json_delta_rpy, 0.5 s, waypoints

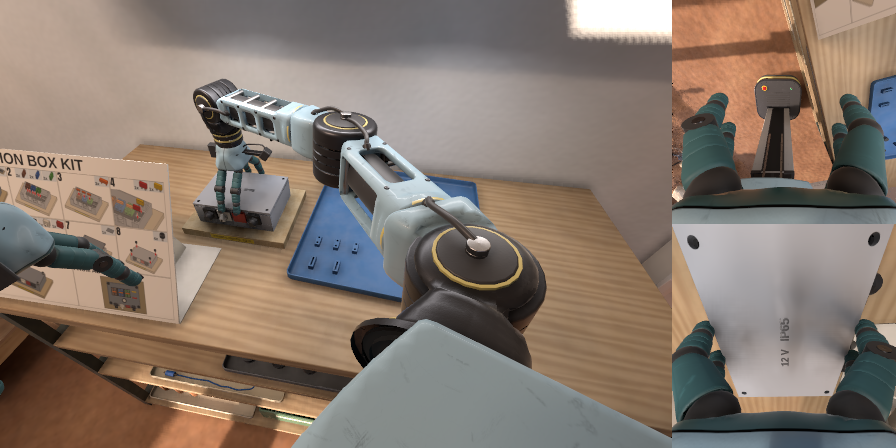R 588 -449 79, 0 0 -100, -34 94 0, 112, tips 18 -77 125, 19 78 124, -19 78 124, -19 -76 125. L 409 -53 266, 0 0 -100, 0 -100 0, 112, tips 19 66 131, 19 -66 131, -19 -66 131, -19 66 131. Base. Head -59 45. Camera 96 -72 542, 36 -60 -71, -86 -51 0

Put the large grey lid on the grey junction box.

{"right": {"position": {"x": -0.1, "y": 0.2, "z": -0.4}, "rotation": {"roll": 0.1, "pitch": 0.1, "yaw": 0.0}, "thumb": {"thumb_x": 0.0, "thumb_y": 0.1, "thumb_z": -0.9}, "index": {"index_x": 0.0, "index_y": -0.3, "index_z": 0.7}, "middle": {"middle_x": 0.0, "middle_y": 1.0, "middle_z": 0.0}, "ring": {"ring_x": 0.0, "ring_y": -0.8, "ring_z": 0.1}}, "left": {"position": {"x": -0.2, "y": -0.1, "z": 0.1}}, "base": {"forward": 0.0, "left": 0.1, "turn_left": 0.0}}
